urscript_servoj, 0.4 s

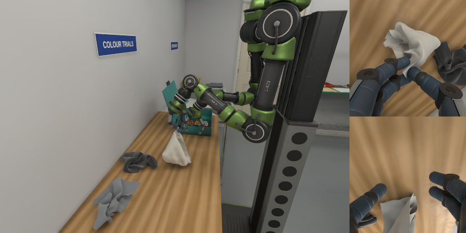R joints -28 -19 120 -14 -62 -141, 377 -60 978, 0 21 -98, -100 7 2, 59, tips 0 -39 145, 12 38 146, -12 38 146. L joints -21 -4 126 -29 -93 -137, 442 134 1085, 0 -3 -100, 86 51 -1, 0, tips 0 5 145, 12 -5 148, -12 1 146. Torso joints 799. Base. Camera 276 944 1494, 20 -90 -38, -98 -21 0
servoj([-0.4916, -0.3367, 2.0876, -0.2363, -1.0803, -2.4602]) # right
rq_move(135) # right
set_thumb([0.000, -0.039, 0.145]) # right
set_index([0.012, 0.038, 0.146]) # right
set_middle([-0.012, 0.038, 0.146]) # right
servoj([-0.3713, -0.0775, 2.1955, -0.5080, -1.6221, -2.3864]) # left
rq_move(255) # left
set_thumb([0.000, 0.005, 0.145]) # left
set_index([0.012, -0.005, 0.148]) # left
set_middle([-0.012, 0.001, 0.146]) # left
set_torso([0.799])
set_base([0.000, 0.000, 0.0000])

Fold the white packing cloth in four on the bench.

servoj([-0.4943, -0.3373, 2.0880, -0.2399, -1.0805, -2.4572]) # right
rq_move(134) # right
servoj([-0.4028, 0.0185, 2.2845, -0.5612, -1.7506, -2.4562]) # left
rq_move(254) # left
set_thumb([0.000, -0.016, 0.134]) # left
set_index([0.012, 0.015, 0.138]) # left
set_middle([-0.012, 0.015, 0.138]) # left
